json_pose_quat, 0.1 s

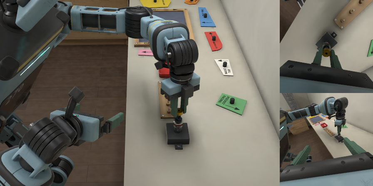R 465 -195 270, 9 93 -36, 100 -7 6, 110. L 610 75 107, 0 0 -100, 64 77 0, 24. Base. Camera 810 -883 884, -26 77 -59, 95 32 -1
{"right": {"position": [0.465, -0.195, 0.270], "rotation": [0.366, -0.591, -0.573, -0.433], "gripper": 0.110}, "left": {"position": [0.610, 0.075, 0.107], "rotation": [0.001, -0.343, -0.939, 0.002], "gripper": 0.024}, "base": [0.000, 0.000, 0.000]}

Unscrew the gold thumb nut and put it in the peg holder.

{"left": {"position": [0.612, 0.076, 0.107], "rotation": [0.001, -0.247, -0.969, 0.002], "gripper": 0.000}}
